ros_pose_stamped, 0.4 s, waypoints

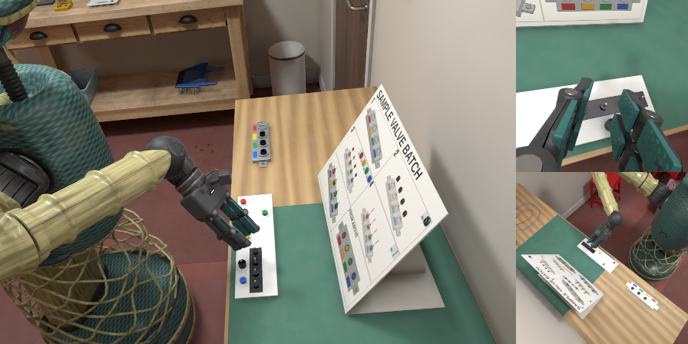R 643 -240 83, 63 -18 -76, -28 -96 -1, 31. Base. Camera 839 -838 766, -18 75 -64, 98 15 -10
pose: {position: {x: 0.6427, y: -0.2400, z: 0.0834}, orientation: {x: 0.928, y: -0.136, z: 0.344, w: 0.047}}
gripper: {position: 0.0311}
base: {forward: 0.0000, left: 0.0000, turn_left: 0.000}

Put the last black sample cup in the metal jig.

pose: {position: {x: 0.6447, y: -0.2690, z: 0.0636}, orientation: {x: 0.919, y: -0.179, z: 0.346, w: 0.067}}
base: {forward: -0.0002, left: 0.0000, turn_left: 0.000}
